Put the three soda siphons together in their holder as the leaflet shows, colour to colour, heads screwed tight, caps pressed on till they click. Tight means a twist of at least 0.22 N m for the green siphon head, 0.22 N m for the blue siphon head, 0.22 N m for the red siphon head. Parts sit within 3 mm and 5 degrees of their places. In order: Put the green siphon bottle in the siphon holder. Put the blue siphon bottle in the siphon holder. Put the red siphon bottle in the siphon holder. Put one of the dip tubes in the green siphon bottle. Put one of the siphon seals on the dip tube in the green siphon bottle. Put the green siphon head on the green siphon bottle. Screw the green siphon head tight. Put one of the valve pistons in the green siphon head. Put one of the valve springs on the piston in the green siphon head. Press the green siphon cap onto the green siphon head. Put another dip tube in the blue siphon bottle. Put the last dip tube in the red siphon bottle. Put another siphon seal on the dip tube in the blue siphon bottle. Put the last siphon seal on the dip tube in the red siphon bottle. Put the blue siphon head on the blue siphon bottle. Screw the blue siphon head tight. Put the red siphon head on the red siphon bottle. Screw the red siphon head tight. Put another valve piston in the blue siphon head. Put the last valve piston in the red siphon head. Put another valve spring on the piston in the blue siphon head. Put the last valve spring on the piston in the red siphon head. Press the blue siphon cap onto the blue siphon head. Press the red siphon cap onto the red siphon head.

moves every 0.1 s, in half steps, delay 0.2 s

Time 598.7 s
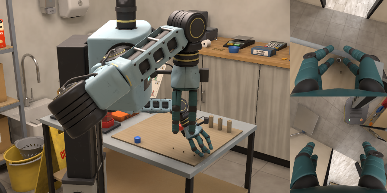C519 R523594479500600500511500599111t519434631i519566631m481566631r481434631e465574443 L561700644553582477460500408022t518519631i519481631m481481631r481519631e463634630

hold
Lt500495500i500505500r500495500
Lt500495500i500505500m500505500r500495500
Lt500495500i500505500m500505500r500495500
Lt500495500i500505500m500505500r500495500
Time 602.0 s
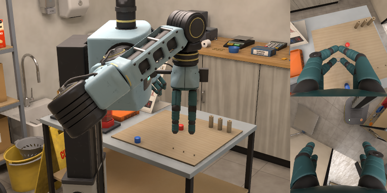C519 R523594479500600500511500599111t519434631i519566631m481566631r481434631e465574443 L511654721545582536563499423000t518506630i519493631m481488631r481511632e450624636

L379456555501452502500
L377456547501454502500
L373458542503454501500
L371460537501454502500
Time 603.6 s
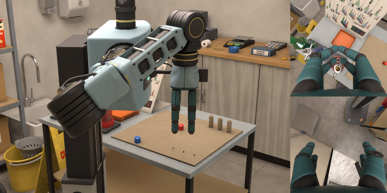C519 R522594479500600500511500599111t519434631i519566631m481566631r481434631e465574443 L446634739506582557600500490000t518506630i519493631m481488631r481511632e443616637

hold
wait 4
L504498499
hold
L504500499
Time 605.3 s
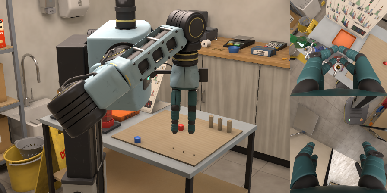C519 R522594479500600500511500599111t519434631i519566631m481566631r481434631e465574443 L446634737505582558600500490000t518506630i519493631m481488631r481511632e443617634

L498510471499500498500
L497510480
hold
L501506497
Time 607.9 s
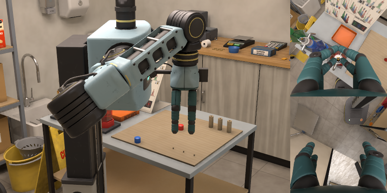C519 R522594479500600500511500599111t519434631i519566631m481566631r481434631e465574443 L445639731506582557600499490000t518506630i519493631m481488631r481511632e445619628

L501508502
L502508499
L502508499
L502506499
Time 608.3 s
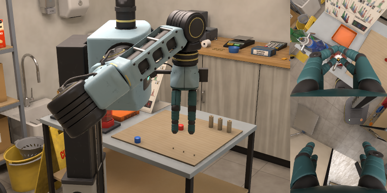C519 R522594479500600500511500599111t519434631i519566631m481566631r481434631e465574443 L445640731506582557600499491000t518506630i519493631m481488631r481511632e445620628

hold
hold
hold
Lt500499499
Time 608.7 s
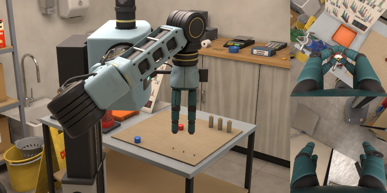C519 R522594479500600500511500599111t519434631i519566631m481566631r481434631e465574443 L445641731506582557600499490000t518506630i519493631m481488631r481511632e445620627

Lt500502500i500500499m500503499r500497498
Lt500508500i500493500m500497499r500503499
Lt500512501i500488501m500494500r500507500
Li500489501m500494500r500507500
Lm500495500
hold
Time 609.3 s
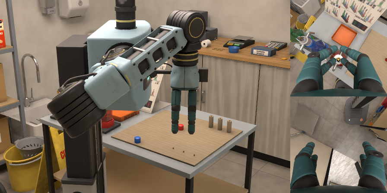C519 R522594479500600500511500599111t519434631i519566631m481566631r481434631e465574443 L445641731506582557600499490013t518515631i519486631m481484631r481515631e445620627

Lm500499500
hold
L501492502
L501484502
L501478502
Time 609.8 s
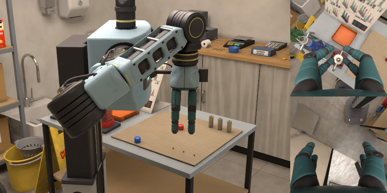C519 R522594479500600500511500599111t519434631i519566631m481566631r481434631e465574443 L445641731506582557600499490022t518519631i519481631m481481631r481519631e445620627

L503478501
L503484501
hold
hold
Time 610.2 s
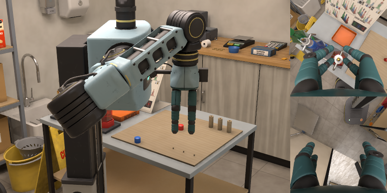C519 R522594479500600500511500599111t519434631i519566631m481566631r481434631e465574443 L445638731506582557600499490022t518519631i519481631m481481631r481519631e444619628

hold
L500498500
R503490501e500490500 L500490500e499490498
R503474501e500474500 L500474500e499472498
R503454501e500456500 L501456502e500456500
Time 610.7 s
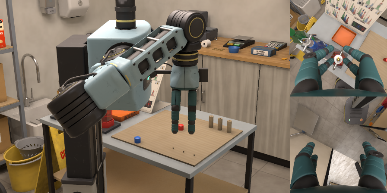C519 R522594479500600500511500599111t519434631i519566631m481566631r481434631e465574443 L445637731506582557600499490022t518519631i519481631m481481631r481519631e444618628

R501442502e502446499 L503444501e498446501
R500442500e502444499 L503442501e498446501
R500452500e498450501 L503452501e501450497
R503470501e496464501 L501470502e502466499
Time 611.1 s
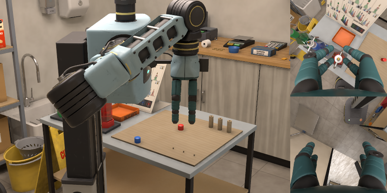C519 R522586479500600500511500599111t519434631i519566631m481566631r481434631e466566443 L445628731506582557600499491022t518519631i519481631m481481631r481519631e444611629

R503486501
hold
L502498499
hold
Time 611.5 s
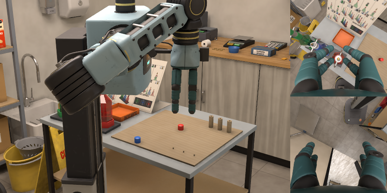C519 R522582479500600500511500599111t519434631i519566631m481566631r481434631e465562443 L445625731506582557600499490022t518519631i519481631m481481631r481519631e444606628

hold
hold
L511504502t500509500i500491500m500491500r500509500
L525510504498500501500
L548520504494502502500
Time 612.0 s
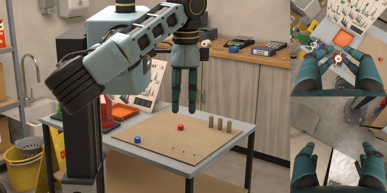C519 R522582479500600500511500599111t519434631i519566631m481566631r481434631e465562443 L445624731506582557600499490022t518519631i519481631m481481631r481519631e444606628

L570530505490502501500
L591542504488504502500
L604552502485506501500
L609560496484510502500
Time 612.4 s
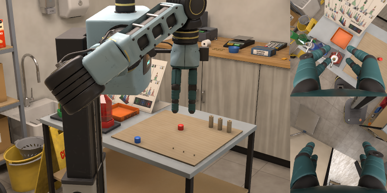C519 R522582479500600500511500599111t519434631i519566631m481566631r481434631e465562443 L453628732506584555599500490039t518528631i519472631m481472631r481528631e446608631

L607564490482512502500
L599568480482518502500
L592570472480524503500
L582572461480532503500
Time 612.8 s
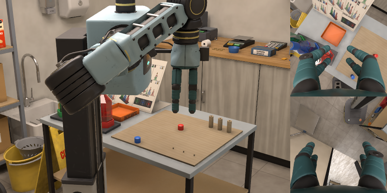C519 R522582479500600500511500599111t519434631i519566631m481566631r481434631e465562443 L468637731507588548599500486039t518528631i519472631m481472631r481528631e449611634

L572574452480540505500
L557576440481546507500
L546576433481552507500
L532576427482558508500e484488478
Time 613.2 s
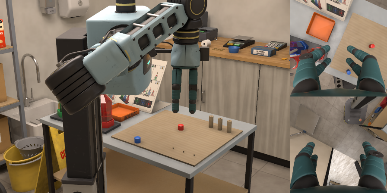C519 R523582479500600500511500599111t519434631i519566631m481566631r481434631e465562443 L484650723512593535594500467040t518528631i519472631m481472631r481528631e452614634

L520576423482564510500
L508576421484568510500
L499576420485570512500
L494576422489570510500
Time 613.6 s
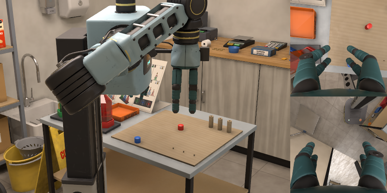C519 R523582479500600500511500599111t519434631i519566631m481566631r481434631e465562443 L489663711515597521578501437040t518528631i519472631m481472631r481528631e450612629

L486576422489570512500
L482576424491570512500
L478576425493570511500
L478570431495566510500
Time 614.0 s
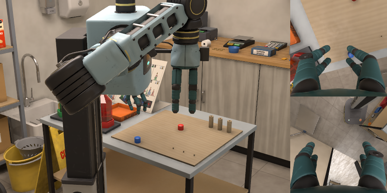C519 R522582479500600500511500599111t519434631i519566631m481566631r481434631e465562443 L488675699515598510551501414040t518528631i519472631m481472631r481528631e447610626

L479562440497558510500
L484546455498544507500
L489530470498530505500
L494518483499516503500
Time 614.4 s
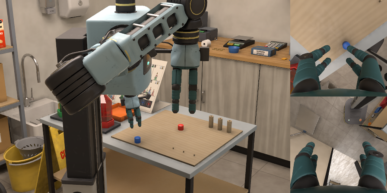C519 R522582479500600500511500599111t519434631i519566631m481566631r481434631e465562443 L484688686510599501511500401040t518528631i519472631m481472631r481528631e444606623

hold
hold
hold
hold
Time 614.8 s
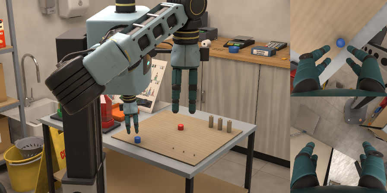C519 R522582479500600500511500599111t519434631i519566631m481566631r481434631e465562443 L483691683509600500501500400040t518528631i519472631m481472631r481528631e444606622

L500506500
L501512497
L502522495
L502530493
L502536493
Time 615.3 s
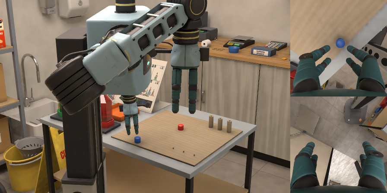C519 R522582479500600500511500599111t519434631i519566631m481566631r481434631e465562443 L483692682509600500501500400040t518528631i519472631m481472631r481528631e444606622

L502536495
L501534496
L501530497500502500500
L500524500
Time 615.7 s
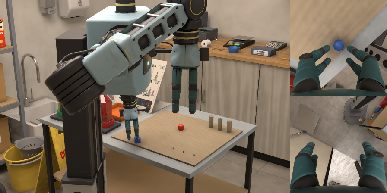C519 R522582479500600500511500599111t519434631i519566631m481566631r481434631e465562443 L483698681509600500502500400040t518528631i519472631m481472631r481528631e446608622

L501520502
L501516502
hold
L502506499
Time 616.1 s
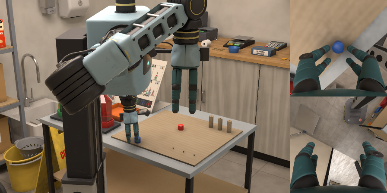C519 R522582479500600500511500599111t519434631i519566631m481566631r481434631e465562443 L483702681509600500501500400040t518528631i519472631m481472631r481528631e447609623

hold
L500502500
hold
hold
hold
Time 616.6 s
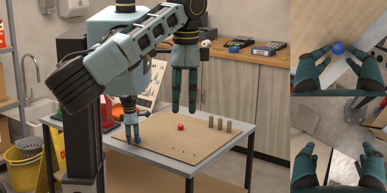C519 R522582479500600500511500599111t519434631i519566631m481566631r481434631e465562443 L483703681509600500501500400040t518528631i519472631m481472631r481528631e447610623

hold
L499500503
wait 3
Lt500493500i500506500m500506500r500493500
Lt500487500i500512500m500512500r500487500
Li500513500m500512500
Lt500494500i500506500m500505500r500494500
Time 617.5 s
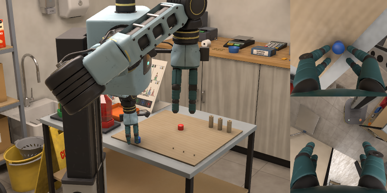C519 R522582479500600500511500599111t519434631i519566631m481566631r481434631e465562443 L483703681509600500501500400034t518524631i519474631m481474631r481525631e447610623

Lt500500499i500500499m500505500r500496500
Lt500486494i500520492m500516493r500483493
Lt500476489i500536482m500530484r500469483
Lt500471485i500543474m500534477r500465476
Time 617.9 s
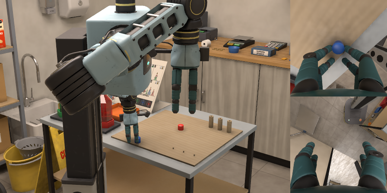C519 R522582479500600500511500599111t519434631i519566631m481566631r481434631e465562443 L483703681509600500501500400025t518519632i519478632m481484631r481516631e447610623

Lm500525483r500475482
L500496500t501474487i500541476r500477484
L500488500500498500500i500540476m500523485
L499474504500496500500
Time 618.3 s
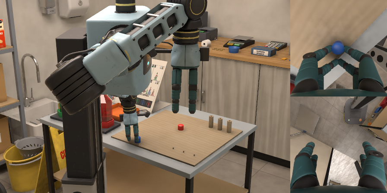C519 R522582479500600500511500599111t519434631i519566631m481566631r481434631e465562443 L483703681509600500501500400021t518517630i519479632m481494626r481504627e447610623

L501460510500492500500
L502446523500480500500
L501434538500468500500
L498426556500450500500
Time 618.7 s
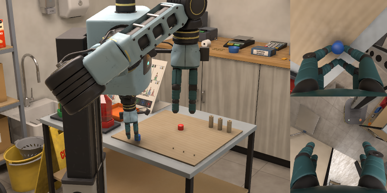C519 R522582479500600500511500599111t519434631i519566631m481566631r481434631e465562443 L483698682509600500504500400021t519517630i519479631m481494626r481504627e446608622

L497420571500438500500
L494416580500428500500
L494416587500424500500t499475488i500540477r500478485
L491414588500422500500
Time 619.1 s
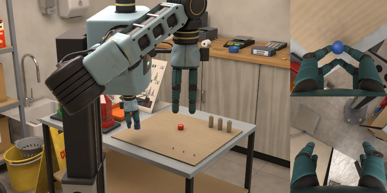C519 R522582479500600500511500599111t519434631i519566631m481566631r481434631e465562443 L483686691508600503531500405021t519517630i519479631m481494626r481504627e446609625

L487414589500424500500
L480414588500426500500
L473416588501428502500
L468416583501430502500
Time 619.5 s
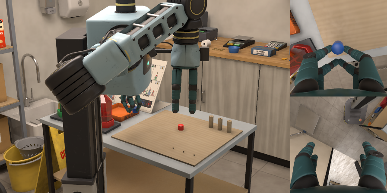C519 R523582479500600500511500599111t519434631i519566631m481566631r481434631e465562443 L481671705507600506569499428021t518517630i519479632m481494626r481504627e448611634

L461414583501434502500
L451414579500438500500
L444414575500442500500
L432414566501448502500
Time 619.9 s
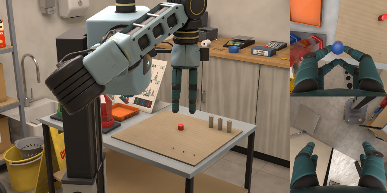C519 R523582479500600500511500599111t519434631i519566631m481566631r481434631e465562443 L475657720504600508592500460021t518517630i519479632m481494626r481504627e450610645

L423414559501454502500
L412422550501460502500
L403434543501466502500
L389452534501472502500
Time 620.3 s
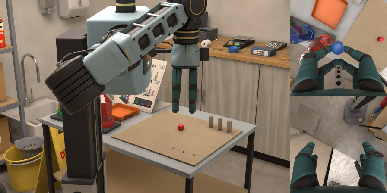C519 R523582480500600500511500599111t519434631i519566631m481566631r481434631e465562443 L466645730502600508599499486021t518517630i519479632m481494626r481504627e450606652

L380468525501476502500e474452517
L369486514501482502500
L365498503501486504500
L371506494
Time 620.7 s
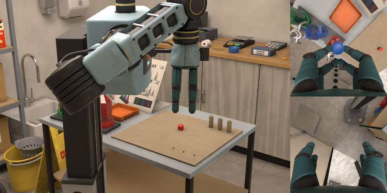C519 R522582480500600500511500599111t519434631i519566631m481566631r481434631e465562443 L446635737501600508600499506021t518517630i519479632m481494626r481504627e446597659

L387510491503496503500
L416510491
L444510492
L468508494
